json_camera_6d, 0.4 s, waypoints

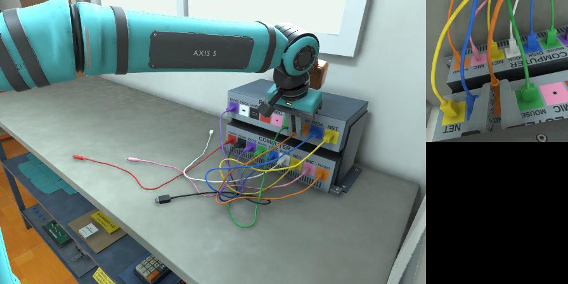R 206 -31 700, 26 66 71, -76 -31 57, 9. Base. Camera 465, 1 -89 -46
{"arm": {"position": [0.206, -0.031, 0.700], "rotation": [-0.592, 0.689, -0.418, -0.762, -0.310, 0.569], "gripper": 0.009}, "base": [0.000, 0.000, 0.000]}

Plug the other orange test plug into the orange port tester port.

{"arm": {"position": [0.207, -0.032, 0.703], "rotation": [-0.592, 0.688, -0.419, -0.762, -0.309, 0.569], "gripper": 0.000}, "base": [0.000, 0.000, 0.000]}
